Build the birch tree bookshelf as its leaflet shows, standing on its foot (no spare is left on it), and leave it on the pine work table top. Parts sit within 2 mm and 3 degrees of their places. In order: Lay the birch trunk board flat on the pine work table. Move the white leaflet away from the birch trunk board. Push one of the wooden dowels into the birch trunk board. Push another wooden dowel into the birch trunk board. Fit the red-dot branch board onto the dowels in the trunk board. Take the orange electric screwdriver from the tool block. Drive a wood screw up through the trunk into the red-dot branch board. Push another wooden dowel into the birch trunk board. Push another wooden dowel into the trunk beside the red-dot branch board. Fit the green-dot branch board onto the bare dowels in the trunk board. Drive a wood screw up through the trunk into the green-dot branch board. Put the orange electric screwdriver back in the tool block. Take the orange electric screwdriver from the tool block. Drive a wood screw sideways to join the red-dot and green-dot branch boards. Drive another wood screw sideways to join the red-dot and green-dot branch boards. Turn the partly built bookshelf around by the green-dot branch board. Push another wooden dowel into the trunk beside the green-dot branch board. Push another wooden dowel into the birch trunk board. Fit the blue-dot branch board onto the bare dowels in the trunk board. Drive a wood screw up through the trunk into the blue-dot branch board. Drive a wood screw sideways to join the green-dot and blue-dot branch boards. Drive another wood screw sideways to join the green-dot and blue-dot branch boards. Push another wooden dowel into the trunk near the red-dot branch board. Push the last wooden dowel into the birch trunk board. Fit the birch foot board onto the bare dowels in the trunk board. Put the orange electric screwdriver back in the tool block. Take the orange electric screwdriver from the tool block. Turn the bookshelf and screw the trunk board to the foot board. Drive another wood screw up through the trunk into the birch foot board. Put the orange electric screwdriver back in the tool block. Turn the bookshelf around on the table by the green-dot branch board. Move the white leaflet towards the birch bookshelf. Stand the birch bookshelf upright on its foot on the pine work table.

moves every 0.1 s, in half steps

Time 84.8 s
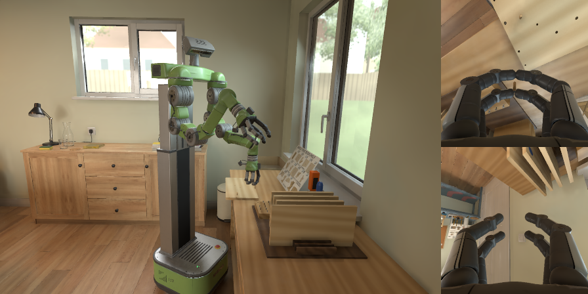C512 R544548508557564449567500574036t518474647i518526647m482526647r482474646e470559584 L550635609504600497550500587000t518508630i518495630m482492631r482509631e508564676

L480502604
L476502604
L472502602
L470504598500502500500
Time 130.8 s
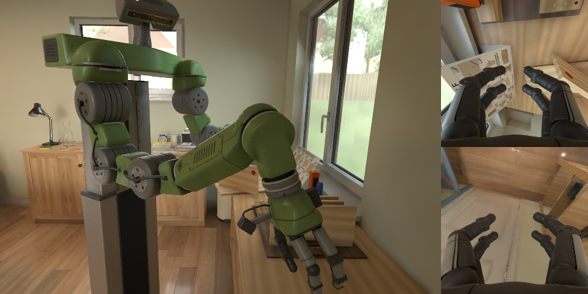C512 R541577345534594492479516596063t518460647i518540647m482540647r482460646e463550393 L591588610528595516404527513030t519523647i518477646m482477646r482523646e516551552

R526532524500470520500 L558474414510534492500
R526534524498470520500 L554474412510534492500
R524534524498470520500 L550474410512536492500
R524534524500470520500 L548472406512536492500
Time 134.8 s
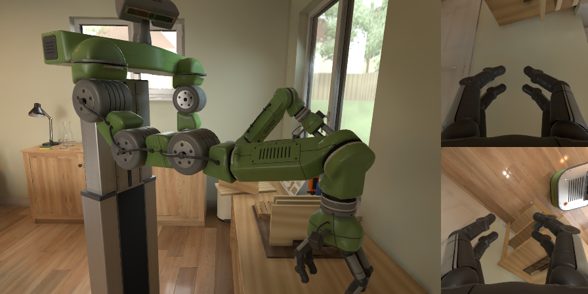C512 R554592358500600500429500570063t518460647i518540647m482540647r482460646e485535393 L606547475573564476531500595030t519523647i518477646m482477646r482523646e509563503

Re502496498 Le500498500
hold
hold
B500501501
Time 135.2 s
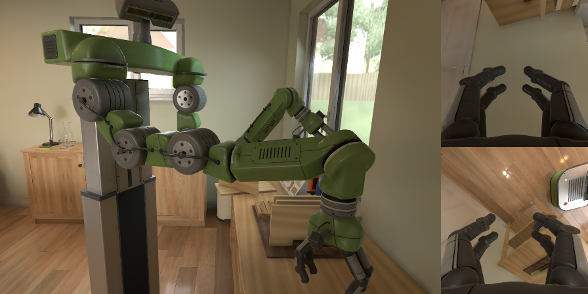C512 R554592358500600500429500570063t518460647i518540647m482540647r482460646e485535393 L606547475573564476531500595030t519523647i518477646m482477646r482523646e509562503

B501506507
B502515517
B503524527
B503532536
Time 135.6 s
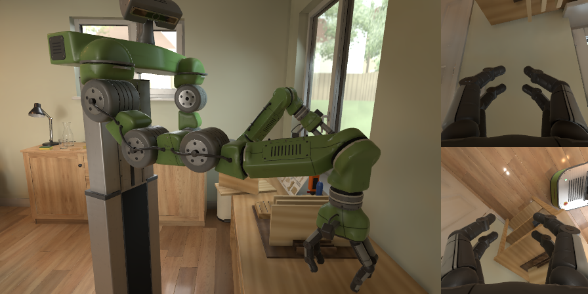C512 R564592370501600500425500566063t518460647i518540647m482540647r482460646e492535400 L610547490574564481526499597030t519523647i518477646m482477646r482523646e511562511

B503540545
B504547553
B504552560
B504557565
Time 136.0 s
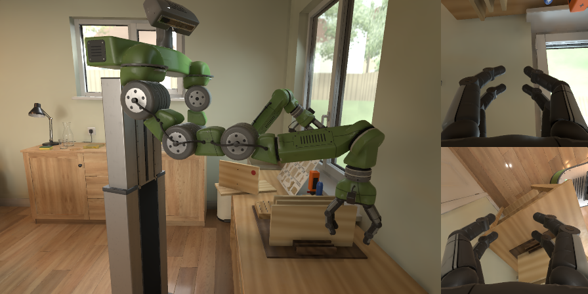C512 R592592411500600500415500553063t518460647i518540647m482540647r482460646e514535427 L617547537576564493510500599030t519523647i518477646m482477646r482523646e516562539

B504561570
B504563572
B504565574
B504565574
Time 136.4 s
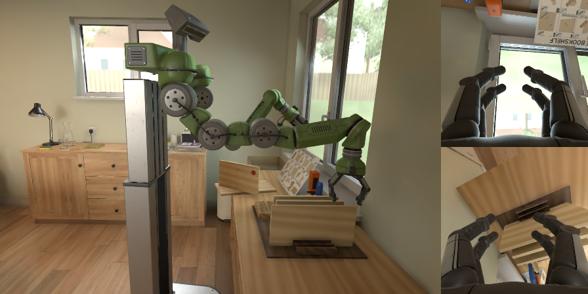C512 R617592471500600500406500534063t518460647i518540647m482540647r482460646e536535468 L615547599576564509489500599030t519523647i518477646m482477646r482523646e515562578

B504564573
B504561570
B504557566
B504553561
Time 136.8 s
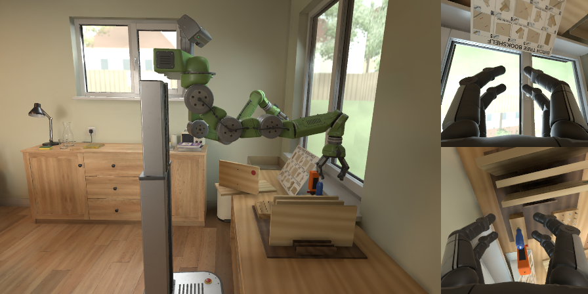C512 R628592531500600499401500514063t518460647i518540647m482540647r482460646e550535513 L600547657573564524469500595030t519523647i518477646m482477646r482523646e506562616

B504547554
B503540545
B503532537
B503525528
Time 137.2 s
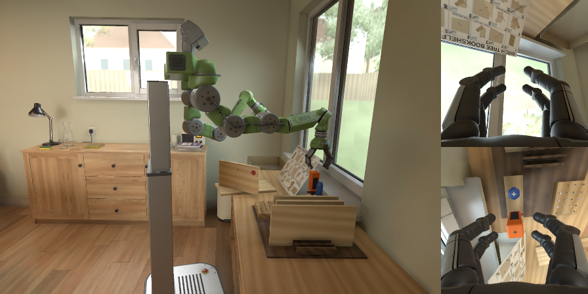C512 R628592570500600499400500502063t518460647i518540647m482540647r482460646e554535544 L585547691569564533457500590030t519523647i518477646m482477646r482523646e496562641

B502516518
B501507508
hold
hold
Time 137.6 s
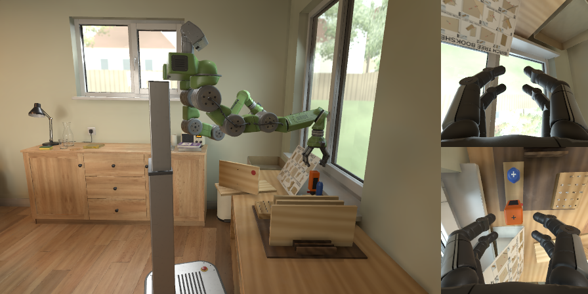C512 R628592576500600500400500499063t518460647i518540647m482540647r482460646e554535552 L582547696568564534455500589030t519523647i518477646m482477646r482523646e493562646

hold
hold
hold
hold
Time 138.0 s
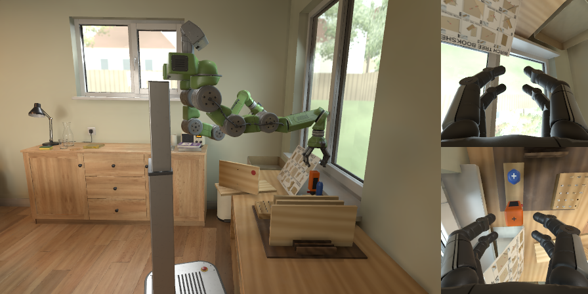C512 R628592576500600500400500500063t518460647i518540647m482540647r482460646e554535552 L582547696568564534455500589030t519523647i518477646m482477646r482523646e493562646

hold
hold
hold
R498510498
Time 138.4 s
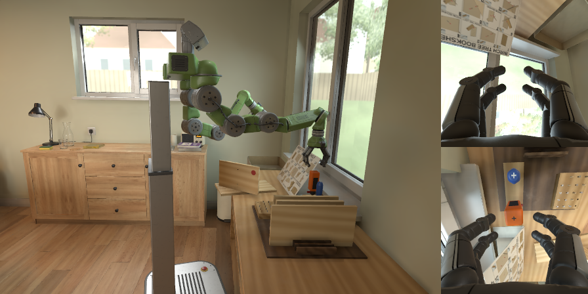C512 R628592576500600500400500500063t518460647i518540647m482540647r482460646e554535552 L582547696568564534455500589030t519523647i518477646m482477646r482523646e493562646

R498520500
R498524500
R498520498
hold
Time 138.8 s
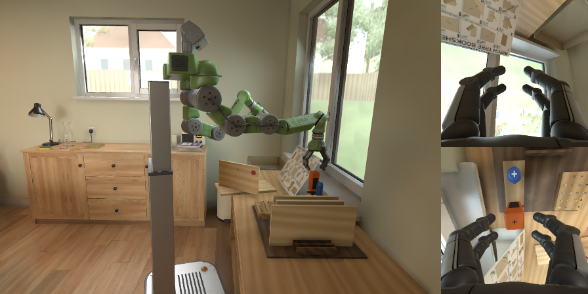C512 R628597576500600500400500499063t518460647i518540647m482540647r482460646e554537552 L582547696568564534455500589030t519523647i518477646m482477646r482523646e493562646

hold
R496498498
hold
hold
hold
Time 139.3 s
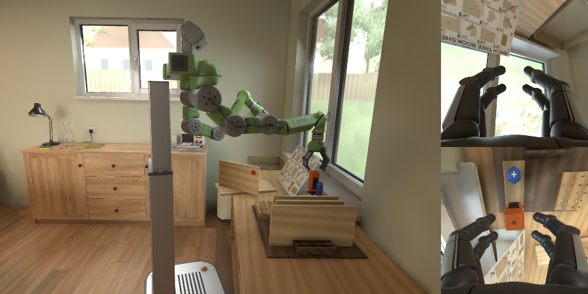C512 R628597576500600500400500500063t518460647i518540647m482540647r482460646e554537552 L582547696568564534455500589030t519523647i518477646m482477646r482523646e493562646

R498508498
R498518496
R498528496
R496536496
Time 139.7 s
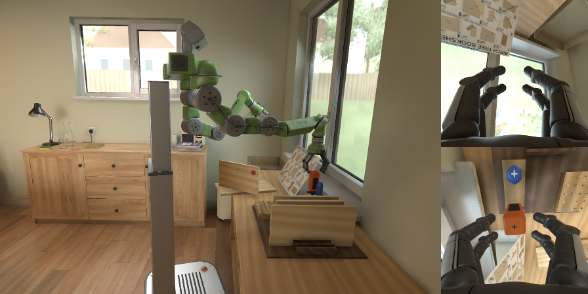C512 R628602576500600500400500500063t518460647i518540647m482540647r482460646e554539552 L582547696568564534455500589030t519523647i518477646m482477646r482523646e493562646

R496544496
R496550496
R498550498
R498548500
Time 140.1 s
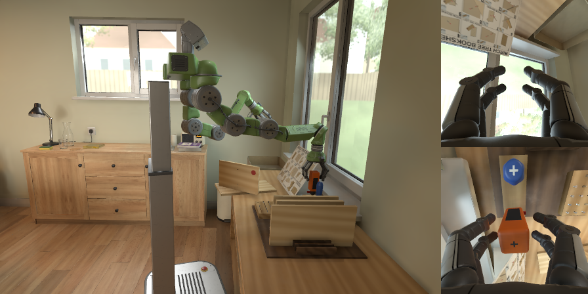C512 R628613575500600500400500500063t518460647i518540647m482540647r482460646e555542552 L582547696568564534455500589030t519523647i518477646m482477646r482523646e493562646

R498542500
R496538498
R496528498
R496522498
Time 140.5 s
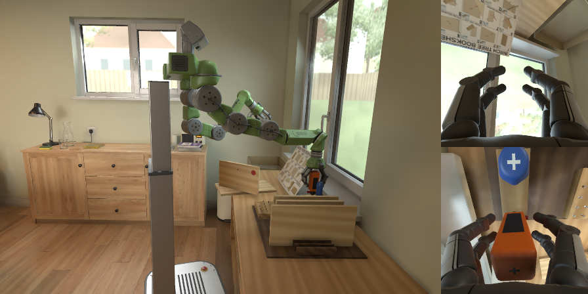C512 R628620575500600500400500500063t518460647i518540647m482540647r482460646e555544552 L582547696568564534455500589030t519523647i518477646m482477646r482523646e493562646

R496514498
R496506498
hold
hold
Rt500503500i500497500m500497500r500503500
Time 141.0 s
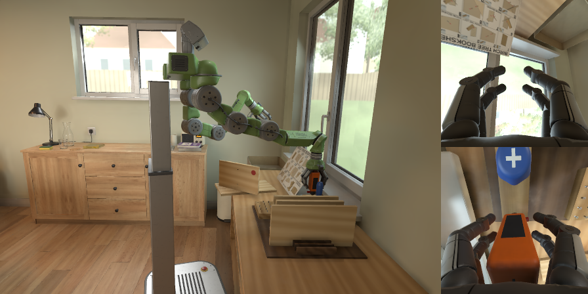C512 R628622575500600500400500499063t518460647i518540647m482540647r482460646e555545552 L582547696568564534455500589030t519523647i518477646m482477646r482523646e493562646

R498500498t500505500i500495500m500495500r500505500
Rt500505500
Rt500505500i500495500m500495500r500505500
Rt500505500i500495500m500495500r500505500
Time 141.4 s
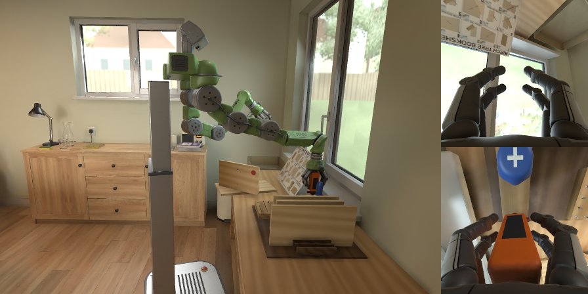C512 R629622575500600500400500499052t518466647i518535647m482534647r482466646e556544552 L582547696568564534455500589030t519523647i518477646m482477646r482523646e493562646

Rt500505500i500495500m500495500r500505500
Rt500505500i500495500m500495500r500505500
Rt500505500i500495500m500495500r500505500
Rt500505500i500495500m500495500r500505500
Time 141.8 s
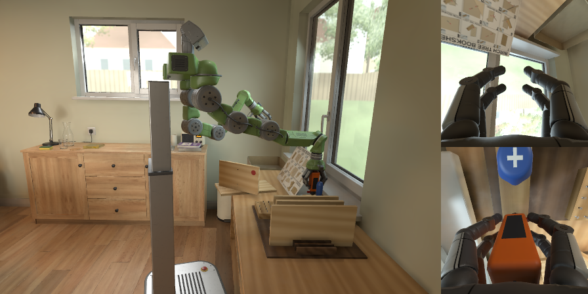C512 R629622575500600500400500499040t518473647i518529647m482530647r482471646e556544552 L582547696568564534455500589030t519523647i518477646m482477646r482523646e493562646

Rt500505500i500494500m500499500r500505500
Rt500501500i500494500r500505500
Rt500501500i500498500m500498500r500501500
Rt500516494i500477492m500475492r500521493
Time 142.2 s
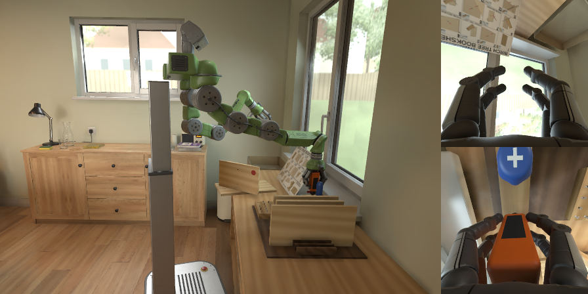C512 R629622575500600500400500500037t518474647i518527647m482529647r482474647e556544552 L582547696568564534455500589030t519523647i518477646m482477646r482523646e493562646

Rt500531486i500458479m500456479r500540480
Rt500540478i500447465m500446466r500552467
Rt500538479i500449467r500551467
Rr500551467
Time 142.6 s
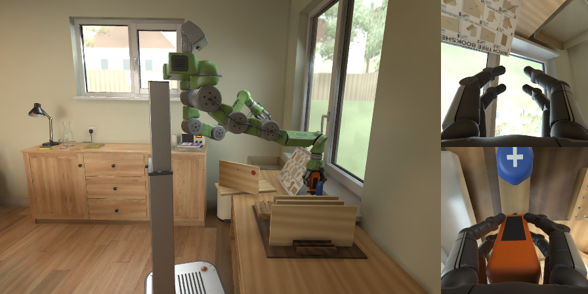C512 R629623575500600500400500499029t519478645i518524646m482526646r482475646e556544552 L582547696568564534455500589030t519523647i518477646m482477646r482523646e493562646

Rt499535481
hold
hold
hold
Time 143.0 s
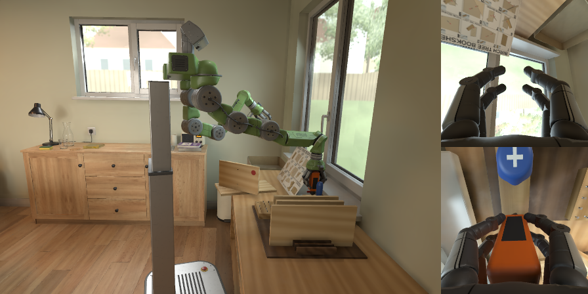C512 R629623575500600500400500499029t519478645i518524646m482526646r482476646e556544552 L582547696568564534455500589030t519523647i518477646m482477646r482523646e493562646

hold
hold
hold
hold
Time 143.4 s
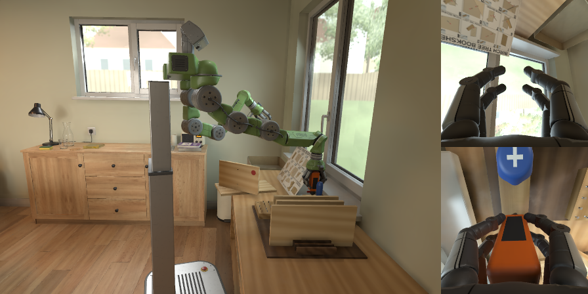C512 R629623575500600500400500499029t519478645i518524646m482526646r482476646e556544552 L582547696568564534455500589030t519523647i518477646m482477646r482523646e493562646

hold
R494492498
hold
hold
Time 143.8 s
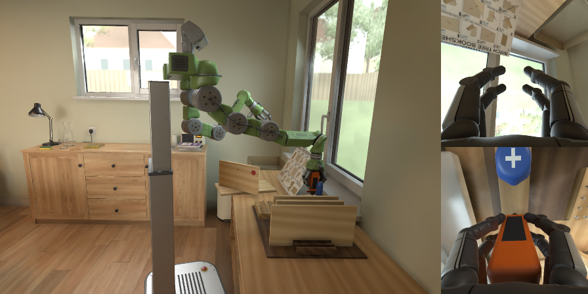C512 R628622575500600500400500500029t519478645i518524646m482526646r482476646e555545552 L582547696568564534455500589030t519523647i518477646m482477646r482523646e493562646

hold
hold
R496490498
R496482498
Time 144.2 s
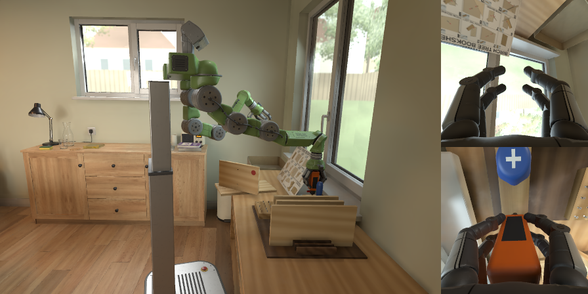C512 R628622575500600500400500499029t519478645i518524646m482526646r482476646e555545552 L582547696568564534455500589030t519523647i518477646m482477646r482523646e493562646

R496476498
R494470498
R496460498
R496452498
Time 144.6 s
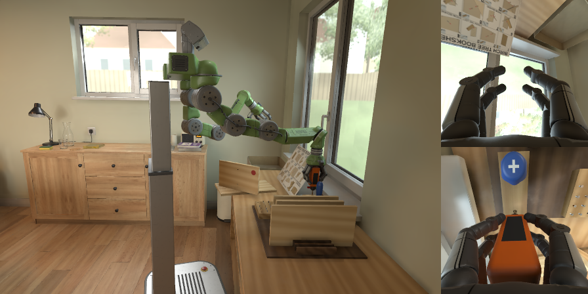C512 R628615575501600500400501500029t519478645i518524646m482526646r482476646e554544552 L582547696568564534455500589030t519523647i518477646m482477646r482523646e493562646

R496448498
R496444498
R496446498
R496452498
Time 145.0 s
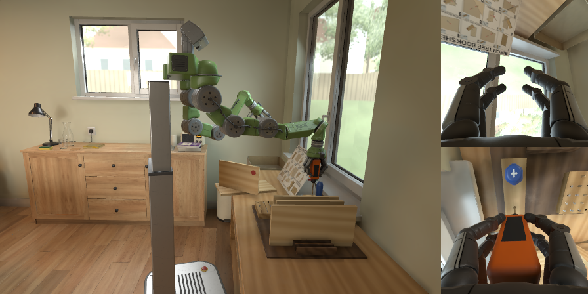C512 R628605575501600500400501499029t519478645i518524646m482526646r482476646e554541552 L582547696568564534455500589030t519523647i518477646m482477646r482523646e493562646

R496464498
R496474498
hold
hold
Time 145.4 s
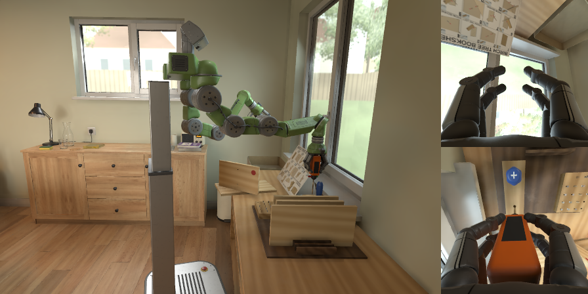C512 R628601575500600500400500499029t519478645i518524646m482526646r482476646e554539552 L582547696568564534455500589030t519523647i518477646m482477646r482523646e493562646

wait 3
R498496500
hold
hold
R496498498
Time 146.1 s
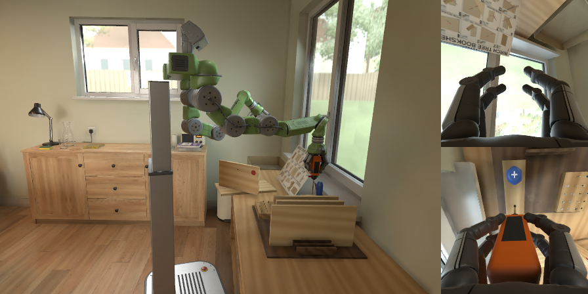C512 R628601575500600500400500500029t519478645i518524646m482526646r482476646e554539552 L582547696568564534455500589030t519523647i518477646m482477646r482523646e493562646

hold
R496492496500502500500t499534482i501451468m501448467r501551466
R502470490500508500500
R508442480500514500500
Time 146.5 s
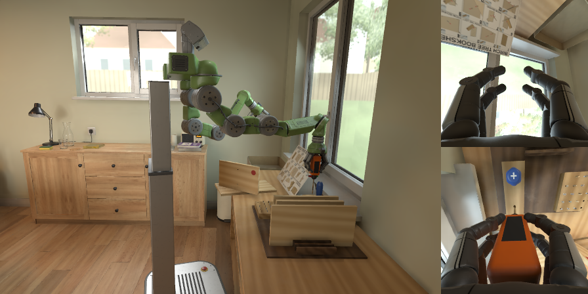C512 R629599575500600500400500502029t519478645i518524646m482526646r482476646e554538552 L582547696568564534455500589030t519523647i518477646m482477646r482523646e493562646

R516416468502520500500
R518404458500526500500
R518398450500528500500e522440480
R516400444500528500500e522448476
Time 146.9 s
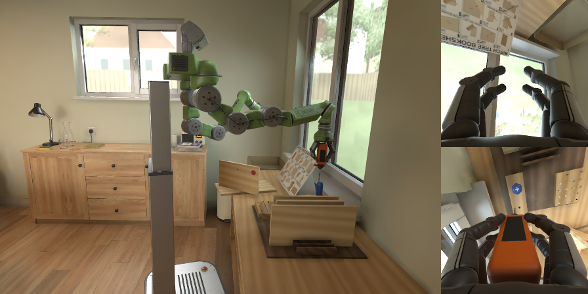C512 R633581567500600500402500519029t519478645i518524646m482526646r482476646e558526548 L582547696568564534455500589030t519523647i518477646m482477646r482523646e493562646

R512408434500530500500e522450470
R510414426500530500500e522452466
R508426414500530500500
R506438406500530500500
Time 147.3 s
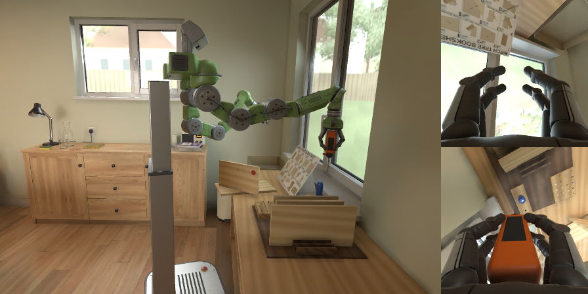C512 R636564552501600500408501540029t519478645i518524646m482526646r482476646e561517541 L582547696568564534455500589030t519523647i518477646m482477646r482523646e493562646

R502450400500530500500e510468452
R500462394500530500500e512482448
R498476390500530500500
R496488390500530500500
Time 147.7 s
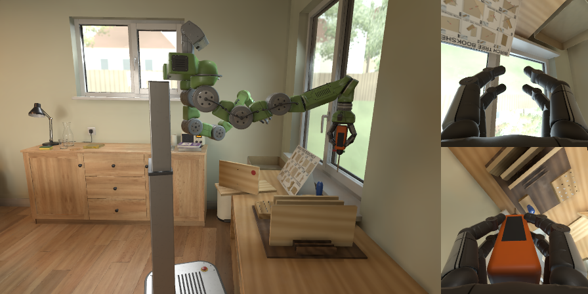C512 R638556529501600500419500559029t519478645i518524646m482526646r482476646e562512529 L582547696568564534455500589030t519523647i518477646m482477646r482523646e493562646

R492504390498530500500
R488512390498530500500
R484522392500532500500
R480528396500532500500
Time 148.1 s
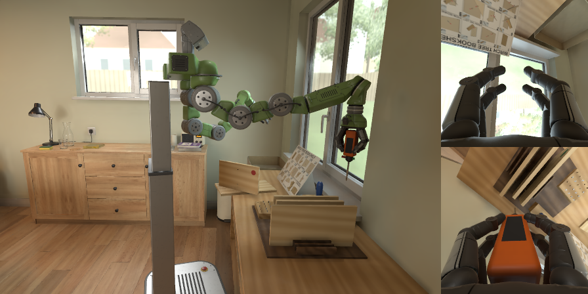C512 R637559506500600500435500576029t519478645i518524646m482526646r482476646e562513517 L582547695568564534455500589030t519523647i518477646m482477646r482523646e493562646

R474534400498534498500
R468538404498536498500
R456538412498538500500
R448530420498538500500
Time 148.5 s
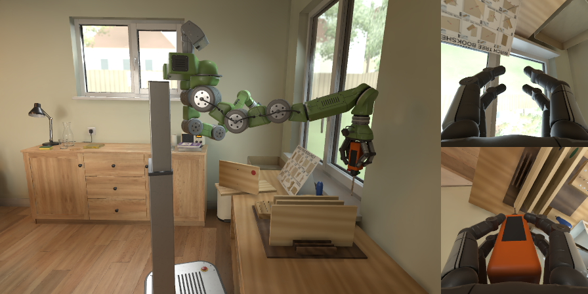C512 R631567485500600500457500590029t519478645i518524646m482526646r482476646e558519507 L582547695568564534455500589030t519523647i518477646m482477646r482523646e493562646

R436520428500538498500e460538468
R426510434500538498500i501451468m501448466r501551466e454536472
R416496438500538500500
R412484444500536502500
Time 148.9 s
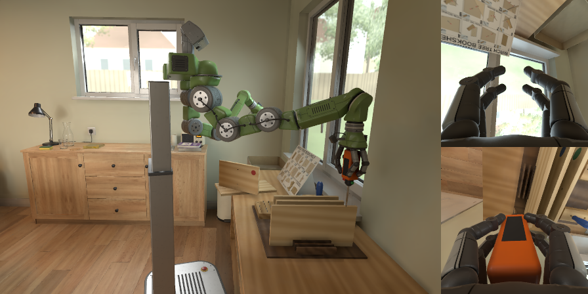C512 R619571472501600499480501598029t519478645i518524646m482526646r482476646e547527501 L582547695568564534455500589030t519523647i518477646m482477646r482523646e494562646

R410476450500534502500
R416472458500530502500
R436476470500524502500
R458482482500514502500e478496496
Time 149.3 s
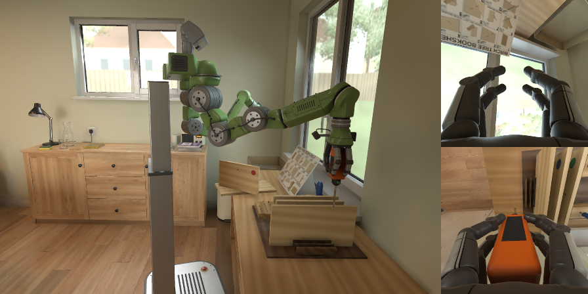C512 R600566460501600499506501600029t519478645i518524646m482526646r482476646e536526499 L582547695568564534455500589030t519523647i518477646m482477646r482523646e494562646

R478488492500506502500e494502496 Le504500502
Re500500498
hold
Ri501451468m501448466r501551465
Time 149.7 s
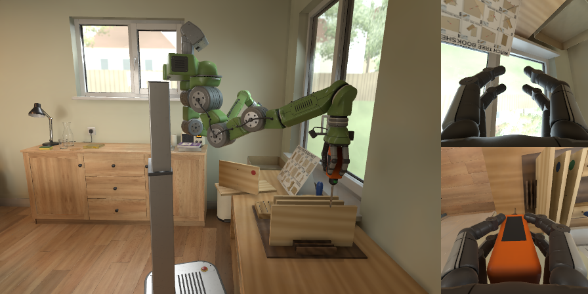C512 R598565459500600499509501600029t519478645i518524646m482526646r482476646e535526498 L582547695568564534455500589030t519523647i518477646m482477646r482523646e494562647

Ri501451468m501448466r501551465
Ri501451468m501448466r501551465
R496494504t499534483i501451468m501448466r501551466
R496494506i501451468m501448466r501551466
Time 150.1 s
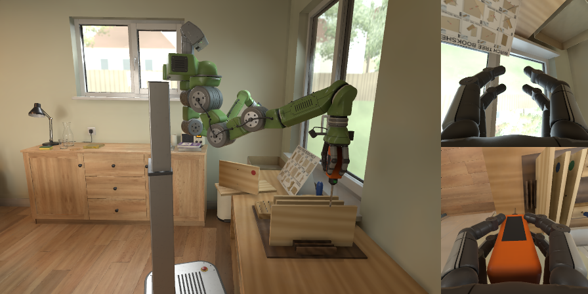C512 R598565459500600499508501600029t519478645i518524646m482526646r482476646e535526498 L582547695568564534455500589030t519523647i518477646m482477646r482523646e494563647

Ri501451468m501448466r501551466
Ri501451468m501448466r501551466
Ri501451468m501448466r501551466
Ri501451468m501448466r501551466
Ri501451468m501448466r501551466 B499502501
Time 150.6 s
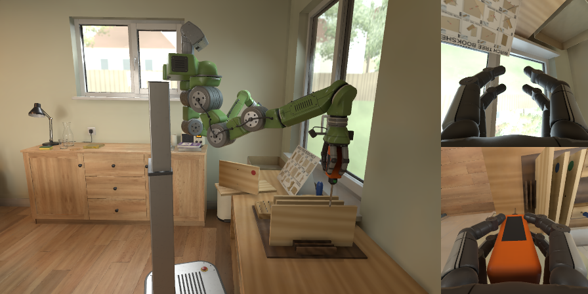C512 R598565460500600499508501600029t519478645i518524646m482526646r482476646e535526499 L582547695568564534455500589030t519523647i518477646m482477646r482523646e494563647

Ri501451468m501448466r501551466 B496509504
Ri501451468m501448466r501551466 B492518508
Ri501451468m501448466r501551466 B488528511
Ri501451468m501448466r501551465 B484537515
